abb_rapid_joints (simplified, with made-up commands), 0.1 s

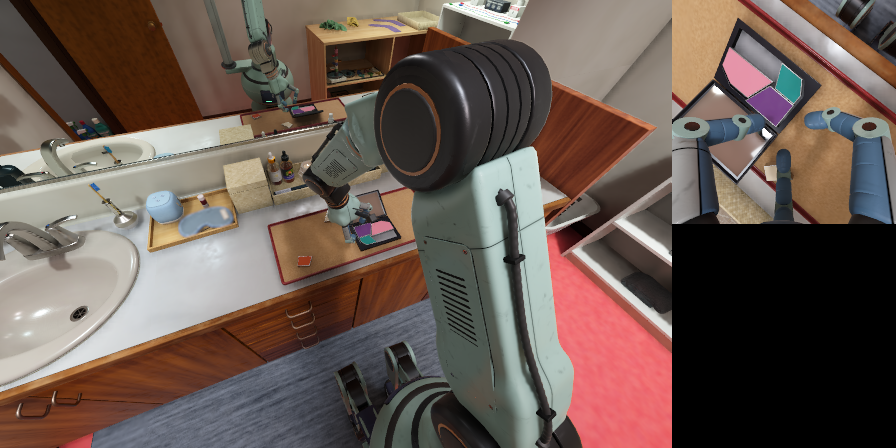R joints -7 22 107 -31 45 -65, 450 -28 54, 2 -34 -94, -8 94 -34, 50, tips 0 -31 136, 29 17 138, -29 16 138. Torso joints 152. Base. Camera 52 183 638, 58 -22 -79, -36 -93 0
MoveAbsJ [-7.0,22.0,107.3,-30.9,45.1,-64.6], v10, fine, tool0;
g_MoveTo 49.5;
Set_thumb [0.0,-31.2,136.1];
Set_index [29.1,16.7,138.2];
Set_middle [-29.3,16.4,138.3];
Set_torso [152.0];
Set_base [0.0,0.0,0.0];

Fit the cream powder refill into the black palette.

MoveAbsJ [-5.3,20.8,105.9,-25.0,39.5,-85.2], v300, fine, tool0;
g_MoveTo 46.4;
Set_thumb [0.0,-34.0,135.7];
Set_index [27.5,15.6,133.3];
Set_middle [-27.2,16.3,133.4];
Set_base [0.1,0.0,0.0];
